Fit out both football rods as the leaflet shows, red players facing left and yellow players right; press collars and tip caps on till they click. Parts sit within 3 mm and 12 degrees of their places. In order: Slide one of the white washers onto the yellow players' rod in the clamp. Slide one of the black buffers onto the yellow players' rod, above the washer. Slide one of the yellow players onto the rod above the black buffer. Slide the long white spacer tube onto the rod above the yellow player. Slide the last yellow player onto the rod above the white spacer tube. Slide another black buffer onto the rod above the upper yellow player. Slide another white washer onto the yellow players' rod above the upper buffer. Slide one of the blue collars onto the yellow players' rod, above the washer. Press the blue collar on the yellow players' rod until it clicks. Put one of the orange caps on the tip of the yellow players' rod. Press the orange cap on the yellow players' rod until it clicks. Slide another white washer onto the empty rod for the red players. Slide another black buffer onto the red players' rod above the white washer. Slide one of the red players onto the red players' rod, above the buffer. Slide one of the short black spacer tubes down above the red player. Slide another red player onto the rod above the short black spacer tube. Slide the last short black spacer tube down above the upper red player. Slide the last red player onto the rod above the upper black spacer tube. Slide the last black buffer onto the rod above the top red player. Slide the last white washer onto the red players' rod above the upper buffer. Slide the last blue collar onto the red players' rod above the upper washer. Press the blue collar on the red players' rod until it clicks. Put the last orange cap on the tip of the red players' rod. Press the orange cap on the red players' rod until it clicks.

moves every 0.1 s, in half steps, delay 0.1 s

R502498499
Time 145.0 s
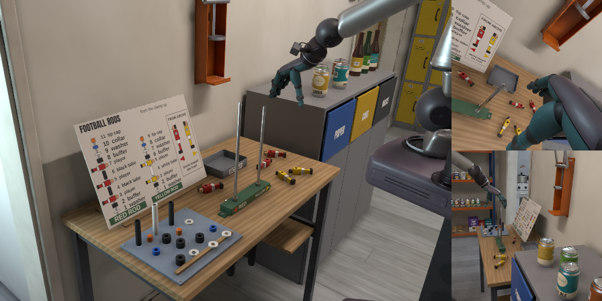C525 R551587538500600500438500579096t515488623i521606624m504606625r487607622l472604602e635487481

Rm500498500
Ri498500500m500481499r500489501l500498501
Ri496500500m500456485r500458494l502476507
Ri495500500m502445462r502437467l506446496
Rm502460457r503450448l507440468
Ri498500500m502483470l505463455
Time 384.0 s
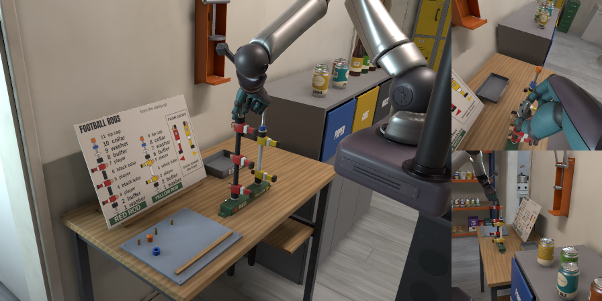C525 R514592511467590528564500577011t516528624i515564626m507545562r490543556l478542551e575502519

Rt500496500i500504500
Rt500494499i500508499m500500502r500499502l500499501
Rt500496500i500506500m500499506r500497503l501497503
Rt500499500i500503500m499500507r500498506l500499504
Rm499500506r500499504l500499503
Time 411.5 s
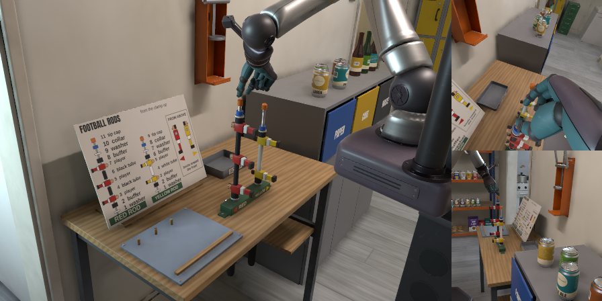C525 R517576514466590528564500577014t515527624i515567625m506543574r490540566l478538559e587494516

R507514504
R504514501
R502512501t499499501
R502512501
R502508501499502498500
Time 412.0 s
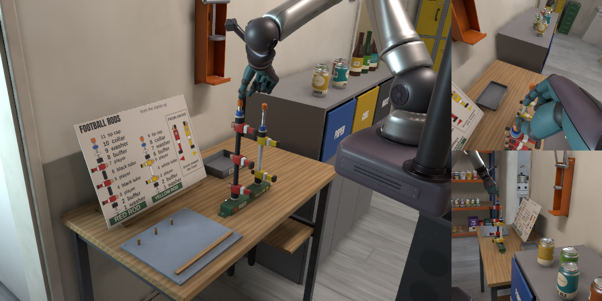C525 R518578515465590528563500577013t517528624i515567625m506543574r490540566l479539559e588494517

R501502504t497498501
R501494504t496497501
R501486502
R502484499t497498500
Rt499499500
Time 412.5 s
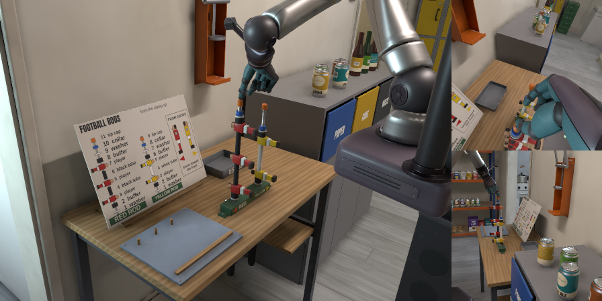C525 R518577515466590528564500577015t514525625i515567625m506543574r490540566l479539559e588494517

R504492499t501501500
hold
hold
R512488490t501495499i500505500
R525476478t501491499i500510500
R547466455e533472478
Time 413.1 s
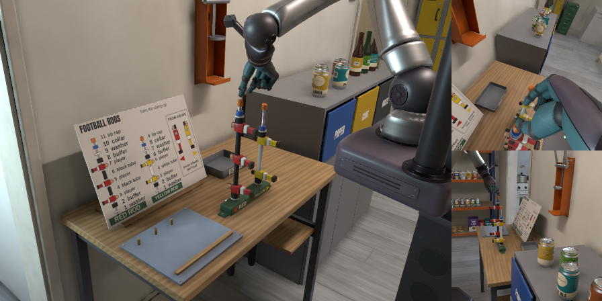C525 R518575515466590528564500577016t515525625i515568625m506543574r490540566l479539559e589493516

R566462433t500495500e541466469
R576464416e544460456
R577464411e550448429
R565472423e545452431
R551478440
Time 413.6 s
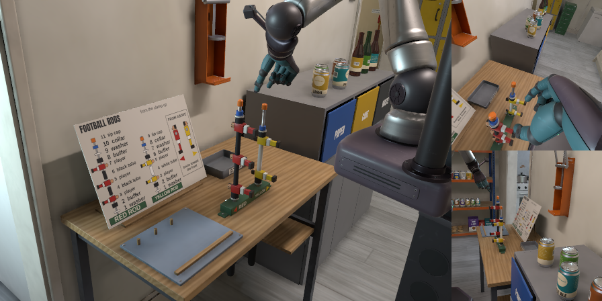C525 R530568502466590528564500577029t515517624i515577625m506543574r490540566l479539559e597486508

R531488464
hold
hold
hold
hold
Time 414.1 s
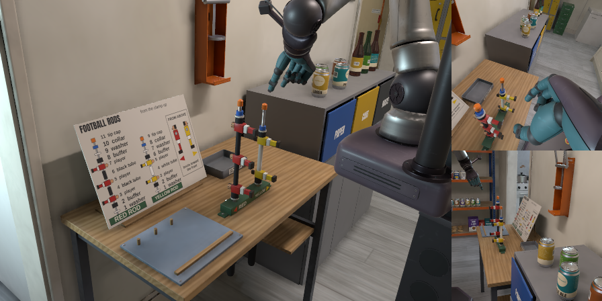C525 R536565494466590528564500577029t515517624i515577625m506543574r490540566l479539559e601481501

hold
hold
hold
hold
hold
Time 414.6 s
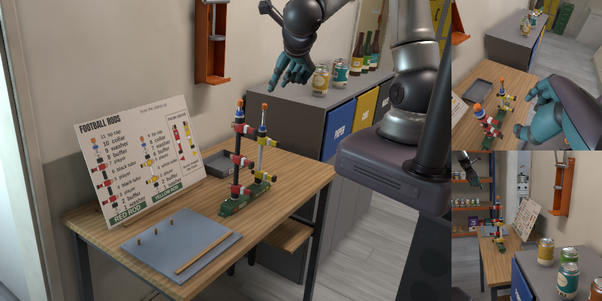C525 R536565494466590528564500577029t515517624i515577625m506543574r490540566l479539559e601481501

hold
hold
hold
hold
hold
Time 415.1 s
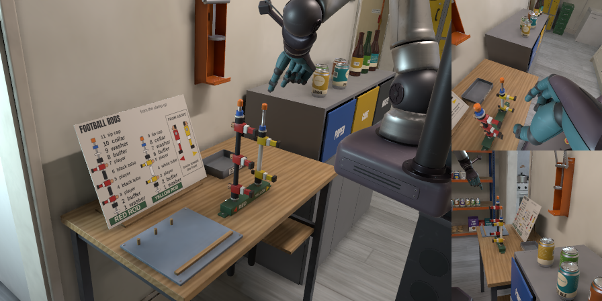C525 R536565494466590528564500577029t515517624i515577625m506543574r490540566l479539559e601481501

done
